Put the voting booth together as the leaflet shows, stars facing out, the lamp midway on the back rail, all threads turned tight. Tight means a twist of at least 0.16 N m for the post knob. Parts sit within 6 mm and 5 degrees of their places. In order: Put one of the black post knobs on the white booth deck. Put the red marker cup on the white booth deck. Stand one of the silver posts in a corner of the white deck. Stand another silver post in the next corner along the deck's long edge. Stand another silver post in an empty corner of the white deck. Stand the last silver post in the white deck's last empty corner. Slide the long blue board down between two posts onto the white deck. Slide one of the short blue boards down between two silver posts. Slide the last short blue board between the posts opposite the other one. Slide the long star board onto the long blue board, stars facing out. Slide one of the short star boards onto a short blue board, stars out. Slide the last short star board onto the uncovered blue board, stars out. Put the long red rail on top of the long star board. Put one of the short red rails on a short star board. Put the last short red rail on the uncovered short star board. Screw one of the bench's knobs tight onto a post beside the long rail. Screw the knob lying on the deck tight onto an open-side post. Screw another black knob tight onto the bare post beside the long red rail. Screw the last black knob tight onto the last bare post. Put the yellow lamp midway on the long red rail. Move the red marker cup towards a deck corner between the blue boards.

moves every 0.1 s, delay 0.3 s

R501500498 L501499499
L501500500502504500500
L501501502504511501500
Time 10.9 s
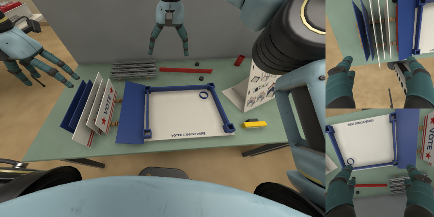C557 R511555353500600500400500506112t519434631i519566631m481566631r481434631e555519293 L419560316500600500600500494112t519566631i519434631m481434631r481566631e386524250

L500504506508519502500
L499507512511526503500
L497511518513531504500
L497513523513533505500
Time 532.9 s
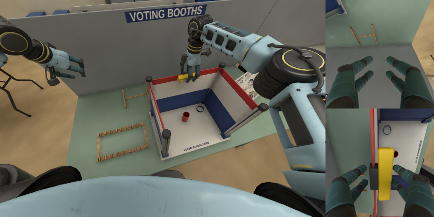C557 R539599369499600500530501405056t518464631i519536631m481536631r481464631e576543301 L414576347496585553402505483028t518522631i519478632m481478631r481522631e381550253

R499464497502506503500
R494465493503511508500
R487469486505516517500
R479473479505518525500
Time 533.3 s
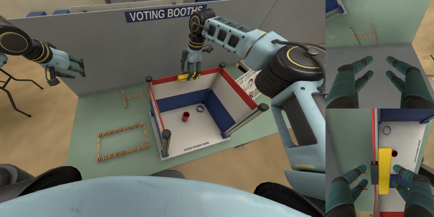C557 R539595369499600501529501404056t518464631i519536631m481536631r481464631e576541300 L414576347496585553402505483028t518522631i519478632m481478631r481522631e380550253

R474478472503518532500
R471482469500517536500
R470487468495515538500
R471491468491514538500
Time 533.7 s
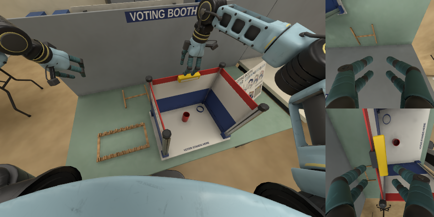C557 R535585366485599507514509401056t518464631i519536631m481536631r481464631e585537298 L414576347496585553402506483028t518522631i519478632m481478631r481522631e381550253

R473495468487513537500
R476499469484513536500
R478502469480513535500
R480505470477512533500e521531484
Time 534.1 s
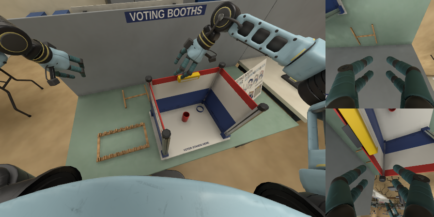C557 R523579356446584510491506401056t518464631i519536631m481536631r481464631e600542292 L414576347496585553402506483028t518522631i519478632m481478631r481522631e380550254

R483509470474511531500
R485512472471510528500
R488515473469510526500
R491517474467509523500
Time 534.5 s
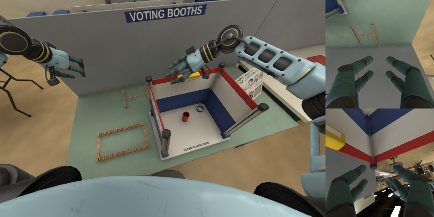C556 R515579346420560504479479404056t518464631i519536631m481536631r481464631e609552287 L414576347496585553402505483028t518522631i519478632m481478631r481522631e380550254

R495520475466509521500
R498522476465509518500
R500525477464509516500
R503526478463508514500
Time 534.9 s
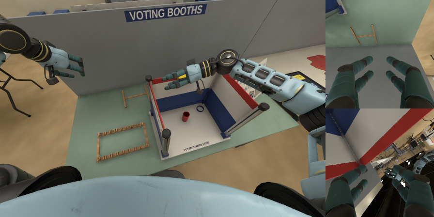C557 R511583337407536497480443420056t518464631i519536631m481536631r481464631e613561282 L414575347496585553402505483028t518522631i519478632m481478631r481522631e380550254

R506528479462508512500
R509530481462509511500
R511532482462510509500
R514534483462511508500
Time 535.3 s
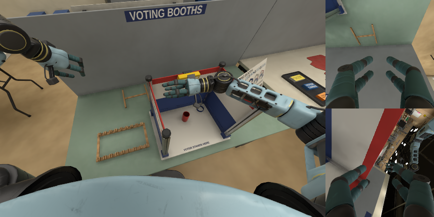C556 R510589331402520496485416447056t518464631i519536631m481536631r481464631e616570277 L414575347496585553402505483028t518522631i519478632m481478631r481522631e380550254

R516535484462511507500
R519536486463513506500
R521537487463514505500
R523539489464515505500
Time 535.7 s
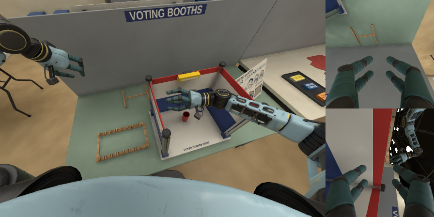C556 R514600325400508502492401494056t518464631i519536631m481536631r481464631e619576270 L414575347496585553402505483028t518522631i519478632m481478631r481522631e380550254

R525540491464516505500
R526541492465518505500
R528542493465520505500
R530543494466521505500
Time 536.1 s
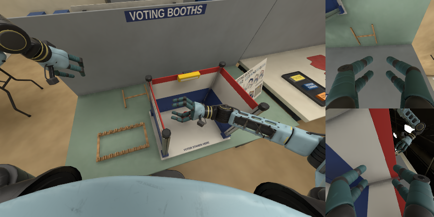C556 R520611322401505513499405530056t518464631i519536631m481536631r481464631e622578263 L414575347496585553402505483028t518522631i519478632m481478631r481522631e380550254

R531544496467523505500
R532545498469524506500
R533546500471526506500
R534546502472528507500
